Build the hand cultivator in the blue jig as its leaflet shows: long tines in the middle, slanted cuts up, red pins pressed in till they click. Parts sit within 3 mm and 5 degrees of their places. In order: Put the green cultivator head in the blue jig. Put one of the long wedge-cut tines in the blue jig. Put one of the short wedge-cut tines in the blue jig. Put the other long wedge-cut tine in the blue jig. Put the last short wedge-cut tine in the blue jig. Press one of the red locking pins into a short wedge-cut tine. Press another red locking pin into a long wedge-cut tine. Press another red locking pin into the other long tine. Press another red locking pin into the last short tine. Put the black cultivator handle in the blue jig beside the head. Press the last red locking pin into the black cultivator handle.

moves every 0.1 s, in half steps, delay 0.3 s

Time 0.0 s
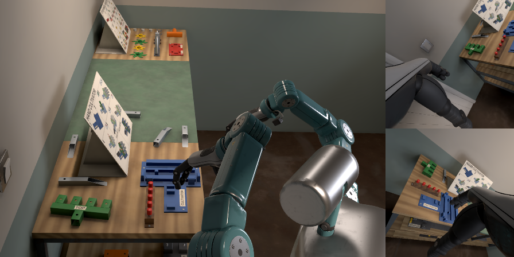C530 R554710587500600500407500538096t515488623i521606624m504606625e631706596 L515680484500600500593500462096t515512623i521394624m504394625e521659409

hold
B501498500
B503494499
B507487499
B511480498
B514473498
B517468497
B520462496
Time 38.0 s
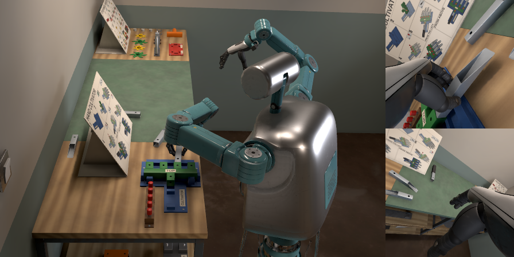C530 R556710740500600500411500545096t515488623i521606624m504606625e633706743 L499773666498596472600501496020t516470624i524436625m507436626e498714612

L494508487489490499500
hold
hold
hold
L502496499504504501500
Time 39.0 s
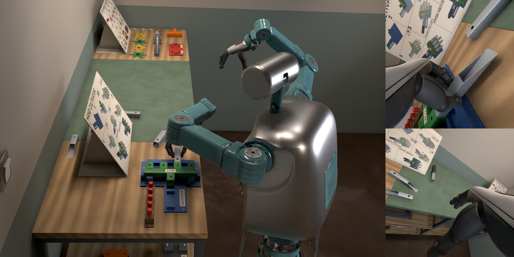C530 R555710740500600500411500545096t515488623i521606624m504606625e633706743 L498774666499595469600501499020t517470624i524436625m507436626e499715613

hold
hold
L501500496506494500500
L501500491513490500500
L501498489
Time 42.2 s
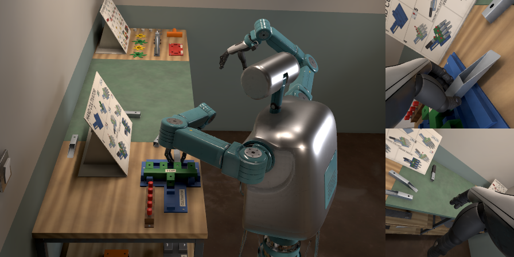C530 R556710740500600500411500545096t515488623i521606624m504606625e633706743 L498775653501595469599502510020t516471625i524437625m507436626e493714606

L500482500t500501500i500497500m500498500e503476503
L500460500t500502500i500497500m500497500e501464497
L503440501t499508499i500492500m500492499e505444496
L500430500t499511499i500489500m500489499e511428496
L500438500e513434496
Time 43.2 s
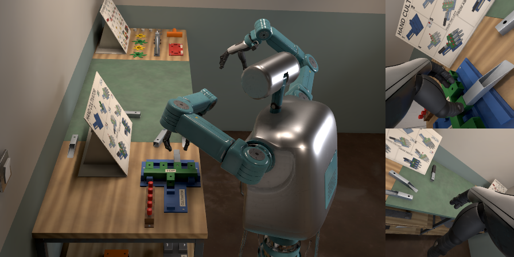C530 R556710740500600500411500545096t515488623i521606624m504606625e634705743 L498758653501595469599502510047t515484624i524423625m507422625e497695605

B500499501
B502494508
B507484520
B512472535
B516462548
B520454559
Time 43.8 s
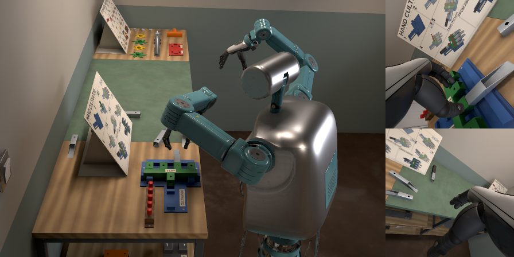C530 R554710740500600500410500544096t515488623i521606624m504606625e630705747 L497757653502595469599502512047t515485624i524422625m507422625e497695605

B523448566
B525444571
B525444573
B525445571
B523449566
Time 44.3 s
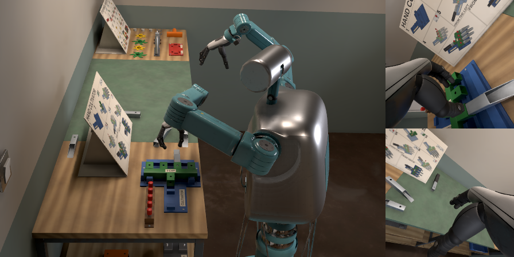C530 R527710753500600500403500524096t515488623i521606624m504606625e598705776 L490758656508595470595501532047t515485624i524422625m507422625e500695608

B520455558
B516463548
B512473535
B507484521
B502493509
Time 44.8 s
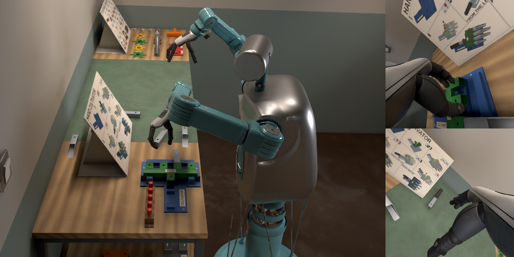C530 R493710760500600500400500499096t515488623i521606624m504606625e558705799 L481758657516595473584501554047t515485624i524422625m507422625e502695613

B498492510
B496482522
B495470537
B495459550
B494450560
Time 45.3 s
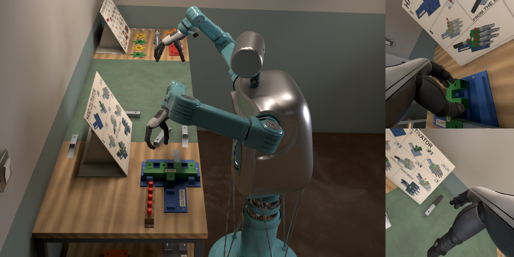C530 R484710759500600500400500492096t515488623i521606624m504606625e548705804 L480758656517595475580501560047t515485624i524422625m507422625e505695614

B493444568
B493441572
B494440573
B494442570
B494446565
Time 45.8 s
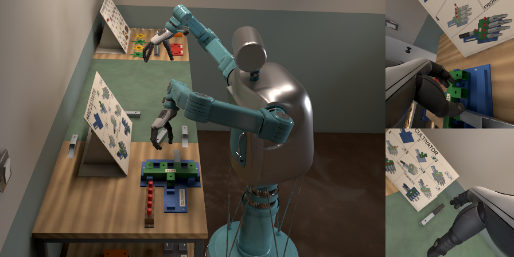C530 R468710759500600500404500471096t515488623i521606624m504606625e519705816 L486758657522595479565501576047t515485624i524422625m507422625e520695622

B494453558
B495462548
B496472535
B498484521
B499494507
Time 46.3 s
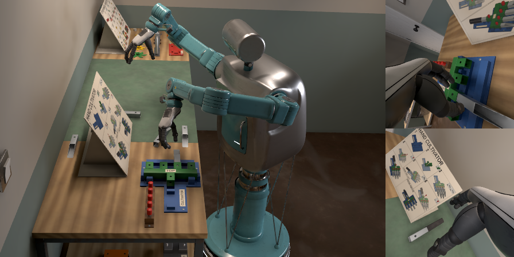C530 R450710755500600500414500449096t515488623i521606624m504606625e486705822 L492758660527595485545502589047t515485624i524422625m507422625e534695634

hold
hold
hold
hold
hold
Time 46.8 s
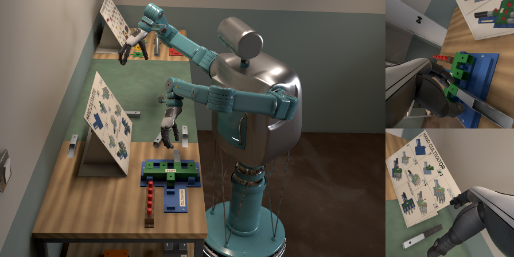C530 R446710753500600500417500444096t515488623i521606624m504606625e481705823 L493758661528595486540501592047t515485624i524422625m507422625e535695636

Ri499500500m500490500
Ri497500500m500466493
Ri495500500m501445471
Ri495500500m502450457
Rm502471461
Rm501491478
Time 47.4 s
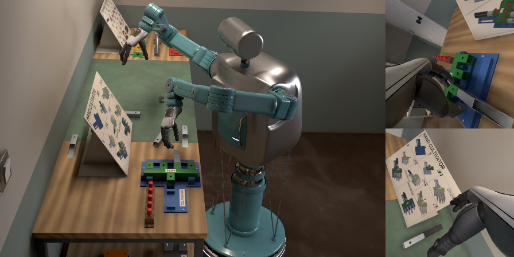C530 R446710753500600500417500444086t515488623i518605624m504572617e481705823 L493758661528595486540501592047t515485624i524422625m507422625e535695636

Rm500498492
Rm500500494
hold
hold
hold
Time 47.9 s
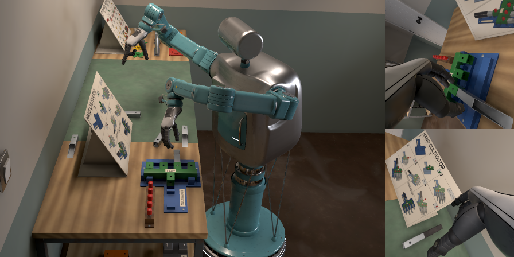C530 R446710753500600500417500444072t515488623i515605624m506544577e481705823 L493758661528595486540501592047t515485624i524422625m507422625e535695636

R484516501497504499500t500505502i500489502
R465532501492508496500t500511502i500484502
R442552503487514494500t500511501i500484501
R428564505485518492500t500512500i500489500
R422572505483518493500t500510500i500489500
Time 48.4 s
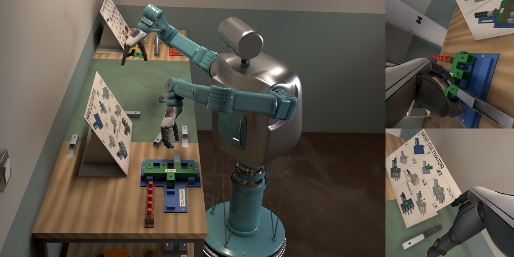C530 R443713753501600498416500446063t515492624i515596626m506544574e482707823 L493758661528595486540502592047t515485624i524422625m507422625e535695636

R417574505483520493500t500511500i500488500
R417576505483520493500t500512500i500489500
R417576505483520493500t500510500i500495500
R418576507481520494500t500509500i500496500
R417576505481520494500t500501499i500494499
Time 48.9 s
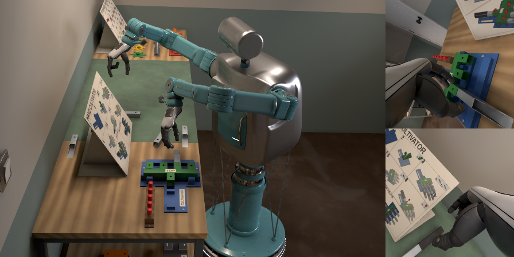C530 R422731754507598483408500461036t515510625i515577626m506544574e483712825 L493758661528595486540502592047t515485624i524422625m507422625e535695636

R420576500481520494500t501513498i502482496m500500498
R423574492478520492500t500502500i499500500m501500500
R430572481474518492500t500508499i500496499m500500499
R437568470472516492500t499498501i498509502m500500501e469506464
R449560460471512495500e473508465
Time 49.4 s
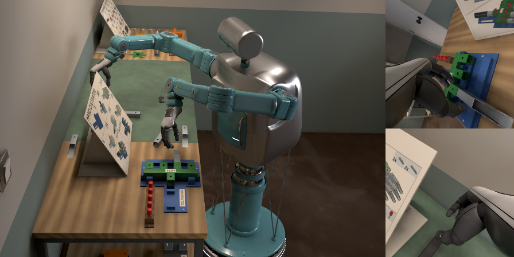C530 R401751754510593464402502478017t516522624i516564624m506544573e478714820 L493758661528595486540502592047t515485624i524422625m507422625e535695636

R461550454469510496500i500506501
R474544448469508496500
R481538443469506496500i500501500
R487532443469504496500
R489530442470502498500
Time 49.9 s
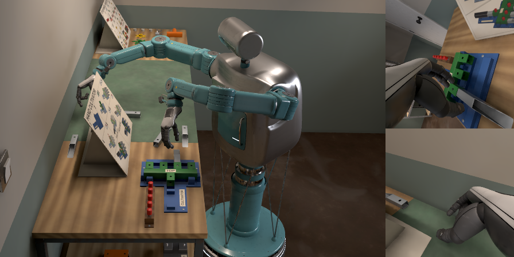C530 R389766743511580440401504487023t515520625i515573625m506544574e470717811 L493758661528595486540502592047t515485624i524422625m507422625e535695636

R491528442470502498500
R493528441472502497500
R495528441472502497500
R495528442472502497500
R495524453476504498500e501560464
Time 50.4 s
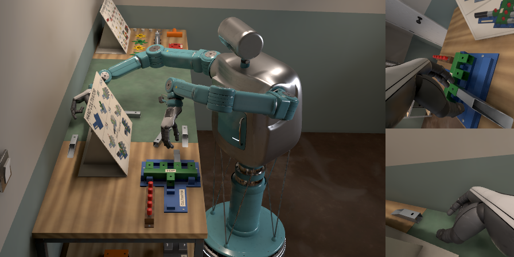C530 R386773726512560421401504488024t515520625i515574626m506544574e466728802 L493758661528595486540502592047t515485624i524422625m507422625e535695636

R497518465482502498500e505550471
R498510482491502499500
hold
R499500498498500501500
R502500499
